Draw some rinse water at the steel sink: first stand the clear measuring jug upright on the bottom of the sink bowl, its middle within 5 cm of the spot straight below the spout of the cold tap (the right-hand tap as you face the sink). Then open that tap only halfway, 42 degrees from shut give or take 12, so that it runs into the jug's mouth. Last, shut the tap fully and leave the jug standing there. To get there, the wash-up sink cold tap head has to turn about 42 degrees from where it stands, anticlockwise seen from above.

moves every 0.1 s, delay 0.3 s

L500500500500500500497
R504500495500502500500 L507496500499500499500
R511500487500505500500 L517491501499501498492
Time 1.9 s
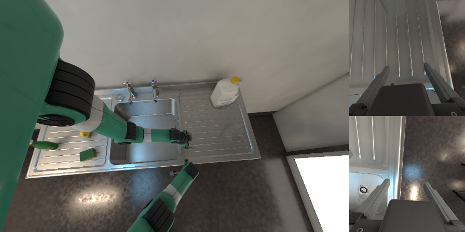C568 R523719244500600500508500400080e493614214 L535718288548588504508500400080e455629281

R520500477500510500500 L532482502498502496500
R526500469500513500500 L543475503497503495495
R529500464500515500500 L552468504496503493500
R529500460500516500500 L556463505496504492495
R527500458500516500500 L556459506497505491500
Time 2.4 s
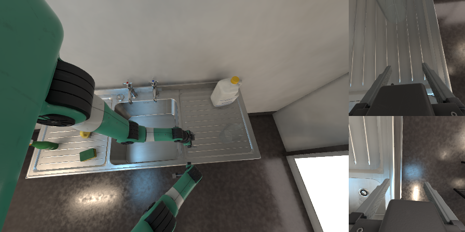C568 R527719239500600500501500400080e494615211 L542714288550586502507498400067e458629281

R525500456499516500500 L555456508497505490495
R522500455499516500500 L553454509497506490500
R521500455499516499500 L552452510497506490495
R517500458499515499500 L550450510498506489500
R513500464499512500500 L547448510499506489495
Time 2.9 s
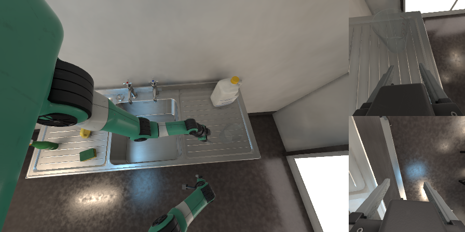C568 R539719222500600500478500402080e500614203 L565697291560579494500493400057e470627284

R508500475500509500500 L544447511499507488500
R505500486 L541447511500507488500
L534453510500506490500
L526461509500505492500
L517473506500503494500
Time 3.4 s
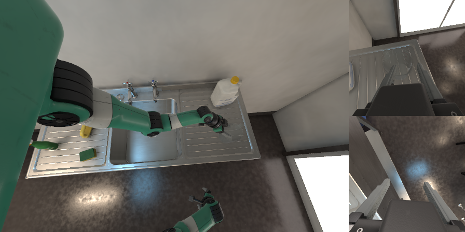C568 R546718207500600500460500408080e504614195 L586676295571569486489491401047e482623289

L509486503500502496497
L503495501500501498497
hold
hold
hold
